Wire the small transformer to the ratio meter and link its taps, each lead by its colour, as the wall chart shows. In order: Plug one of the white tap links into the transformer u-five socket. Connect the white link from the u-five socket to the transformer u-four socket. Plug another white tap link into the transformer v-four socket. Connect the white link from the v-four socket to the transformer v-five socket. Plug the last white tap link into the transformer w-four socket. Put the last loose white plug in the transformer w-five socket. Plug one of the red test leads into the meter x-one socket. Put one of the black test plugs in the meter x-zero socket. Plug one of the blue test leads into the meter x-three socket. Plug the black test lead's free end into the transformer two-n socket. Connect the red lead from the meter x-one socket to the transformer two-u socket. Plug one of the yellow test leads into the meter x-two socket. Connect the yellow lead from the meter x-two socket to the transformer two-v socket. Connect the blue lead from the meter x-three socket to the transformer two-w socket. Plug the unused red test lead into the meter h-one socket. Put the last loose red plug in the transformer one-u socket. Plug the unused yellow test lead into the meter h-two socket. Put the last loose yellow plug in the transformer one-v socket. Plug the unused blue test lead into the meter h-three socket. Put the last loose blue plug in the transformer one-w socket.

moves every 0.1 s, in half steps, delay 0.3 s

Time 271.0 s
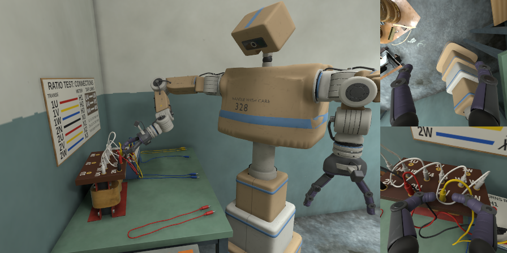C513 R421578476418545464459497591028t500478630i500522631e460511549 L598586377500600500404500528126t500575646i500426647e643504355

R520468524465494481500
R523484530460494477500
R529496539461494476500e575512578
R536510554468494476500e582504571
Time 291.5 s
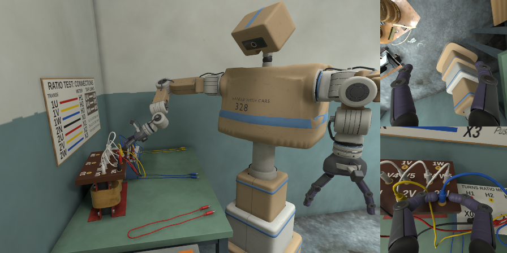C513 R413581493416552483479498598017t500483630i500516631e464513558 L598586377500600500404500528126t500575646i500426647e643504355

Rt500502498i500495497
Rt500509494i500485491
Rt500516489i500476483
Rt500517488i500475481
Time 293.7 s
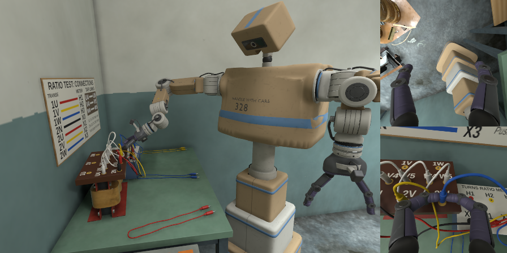C513 R413581493416552483480498598006t500487629i500510630e464513558 L598586377500600500404500528126t500575646i500426647e643504355

R503516502
R503518502
R502518501
R503518502
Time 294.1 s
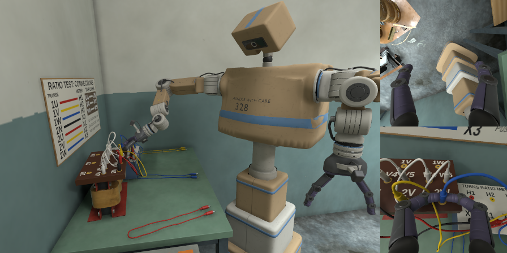C513 R413583493416551483480499598006t500487629i500510630e464514558 L598586377500600500404500528126t500575646i500426647e643504355

R501498503500500500500
hold
hold
hold
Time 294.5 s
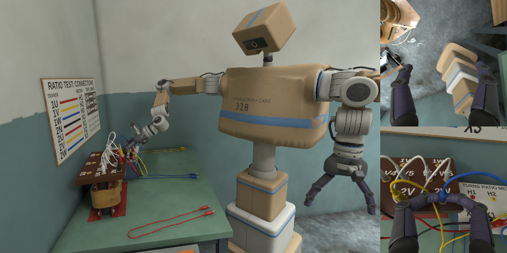C513 R413584493416551483480499598006t500487629i500510630e464514558 L599586377500600501404500528126t500575646i500426647e643504355

hold
hold
R501498503
hold
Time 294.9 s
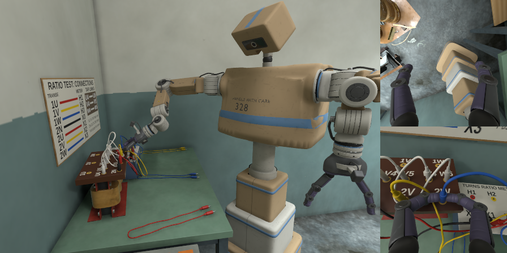C513 R413584493416551483480499598006t500487629i500510630e464514558 L598586377500600500404500528126t500575646i500426647e643504355

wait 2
Rt500511493i500482488
Rt500500499i500498497
Rt500492502i500509501
Rt500492502i500511501
Rt500492502i500512501
Rt500495500i500506500
Ri500501500
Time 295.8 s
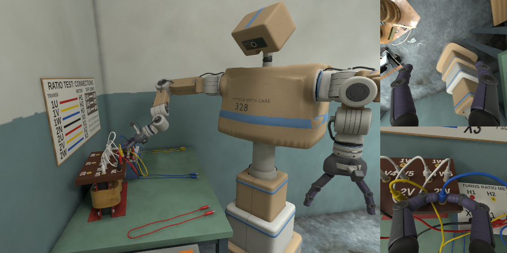C513 R413584493416551484480499598018t500481630i500516630e464514558 L598586377500600500404500528126t500575646i500426647e643504355

hold
hold
R504496501t500501500
R506492502
R512488503
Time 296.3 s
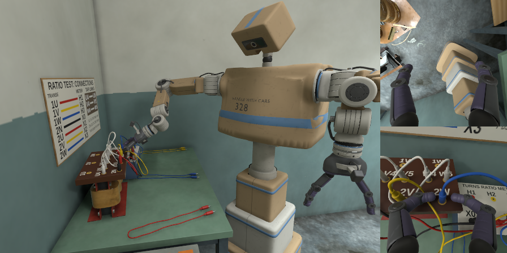C513 R413584493416551483480499598028t500476630i500521630e464514558 L598586377500600500404500528126t500575646i500426647e643504355

R519478504t500501500
R522466503
R523458501499498497500t500501500
R522452500499498494500
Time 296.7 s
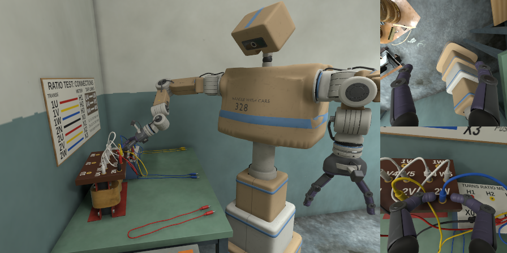C513 R415581493416551483480499598026t500478630i500521630e465514559 L598586377500600500404500528126t500575646i500426647e643504355

R521450498500498490500
R527452492498494482500
R540464481495490472500
R553482473494484462500
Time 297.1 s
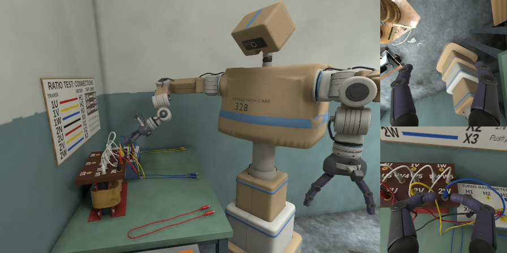C513 R419573492418553480477501597025t500479630i500520630e464512558 L598586377500600500404500528126t500575646i500426647e643504355

R567498463496480456500
R577512458497478454500
R584526456502480455500
R590538457506480456500
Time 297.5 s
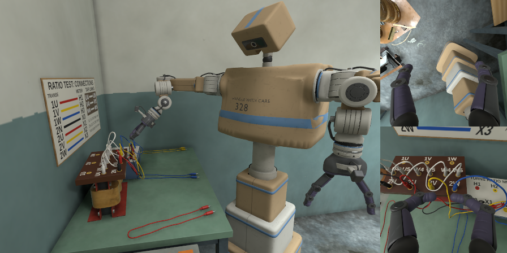C513 R429568488434569471469510595025t500479630i500520630e464508558 L598586377500600500404500528126t500575646i500426647e643504355

R593548452512480455500
R588556446516482455500
R579560438521486456500
R569560428522490457500
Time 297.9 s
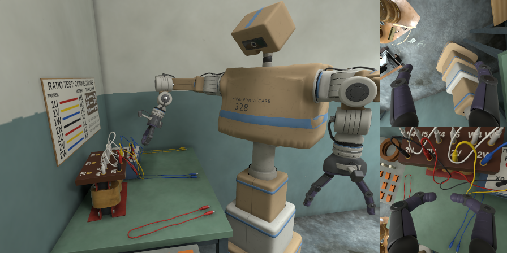C513 R447576479462586466460519590025t500479630i500520630e462507554 L598586377500600500404500528126t500575646i500426647e643504355

R566560422527494458500e485512359
R567560420527496460500e500512352
R572558421528498463500e516512346
R577552427527498465500e532524355
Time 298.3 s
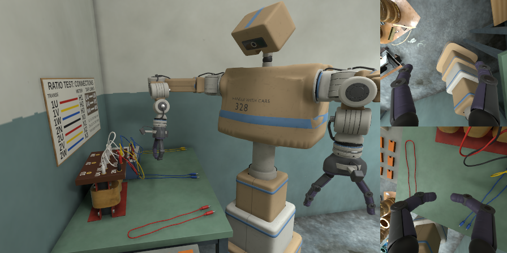C513 R464589465494597478458517589025t500479630i500520630e457508533 L598586377500600500404500528126t500575646i500426647e643504355

R581550432524498468500e546538362
R585552440521500473500e558544380
R582550452519500476500
R575552464518500481500
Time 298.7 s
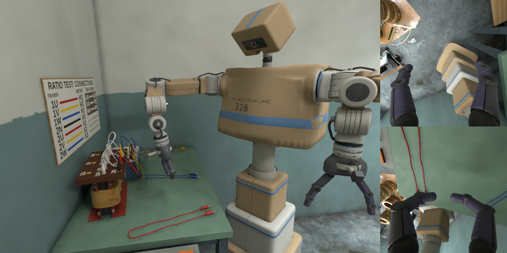C513 R480602449522598500460509591025t500479630i500520630e460511502 L598586377500600500404500528126t500575646i500426647e643504355

R563548475513500485500
R551540486508500491500
R531528494503502495500
R517518500502502497500
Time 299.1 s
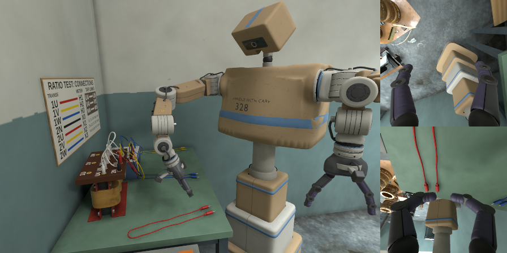C513 R497613439538591515461502592025t500479630i500520630e474521479 L598586377500600500404500528126t500575646i500426647e643503355

R508506503
R503502502500500500500
hold
hold
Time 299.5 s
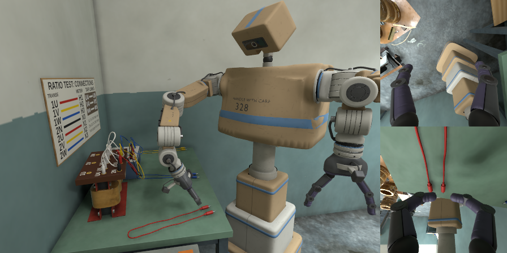C513 R504619437542589518461500592025t500479630i500520630e482527471 L598586377500600500404500528126t500575646i500426647e643503355

R501496506
hold
hold
R512502508
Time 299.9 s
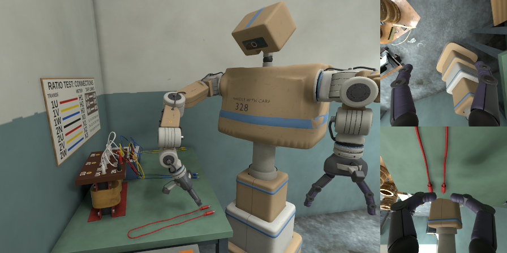C513 R504619437542589518461500592025t500479630i500520630e483528471 L598586377500600501404500528126t500575646i500426647e643503355

R524506514
R539510522
R551514525
R558518528
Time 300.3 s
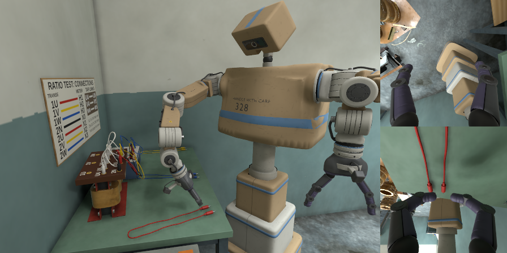C513 R505620438542589518461500592025t500479630i500520630e482528472 L598586377500600501404500528126t500575646i500426647e643503355

R560518529
R558518528
R552520526
R535522519
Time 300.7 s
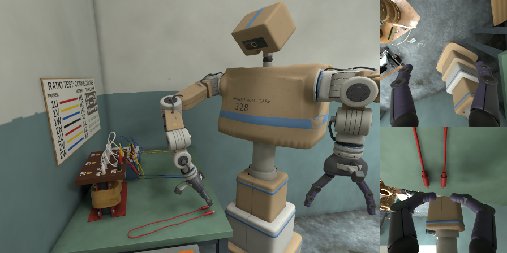C513 R516624443542589518461500592025t500479630i500520630e480532476 L598586377500600501404500528126t500575646i500426647e643503355

R519524511
R499520502
R485512497
R474506492
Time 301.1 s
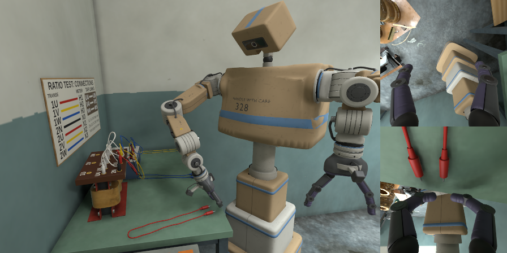C513 R525629447542589518461500592025t500479630i500520630e480537478 L599586377500600501404500528126t500575646i500426647e643503355

R471502490
R469498488
R468496490
R470498491
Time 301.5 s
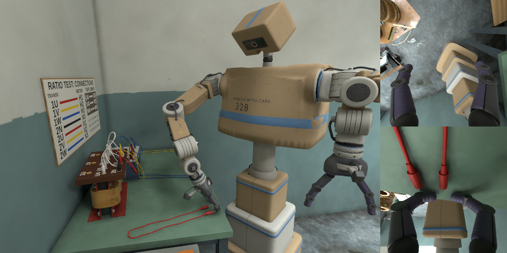C513 R521632445542589518461500592025t500479630i500520630e482538476 L598586377500600501404500528126t500575646i500426647e643503355

R476500493
R486500495
R491498499
hold
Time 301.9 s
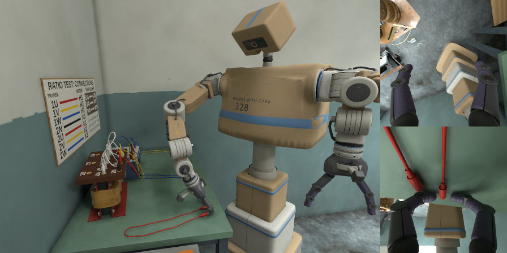C513 R515632443542589518461500592025t500479630i500520630e483537475 L598586377500600501404500528126t500575646i500426647e643503355

hold
Rt500500501
hold
Ri500500501
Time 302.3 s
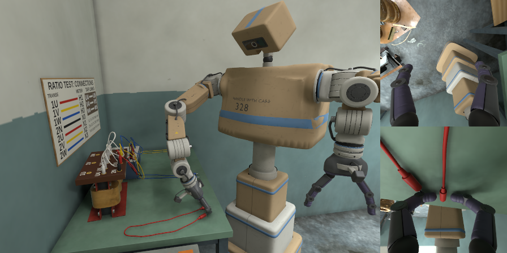C513 R514632442542589518461500592025t500479630i500520630e484536474 L598586377500600501404500528126t500575646i500426647e643503355

R499500504
hold
hold
Rt500503500i500497500
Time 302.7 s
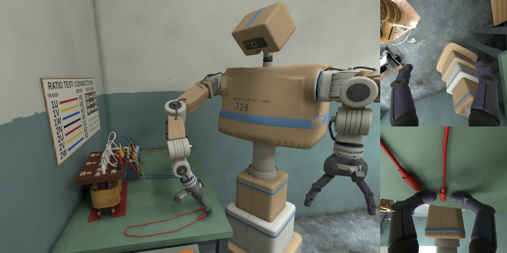C513 R514632442542589518461500592025t500479630i500520631e484536474 L598586377500600501404500528126t500575646i500426647e643503355

Rt500505500i500495500
hold
Rt500503500i500495500
Rt500502500i500495500
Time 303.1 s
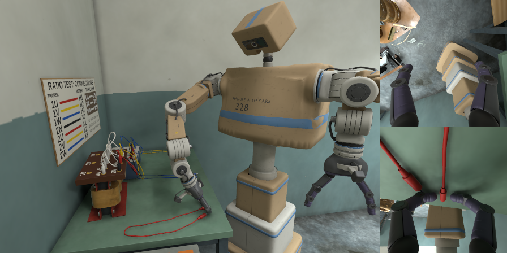C513 R514632442542589518461500592022t500481630i500519630e484536474 L599586377500600501404500528126t500575646i500426647e643503355

Rt500502500
Rt500503500i500496500
Rt500503501i500498501
Rt500503498i500493496
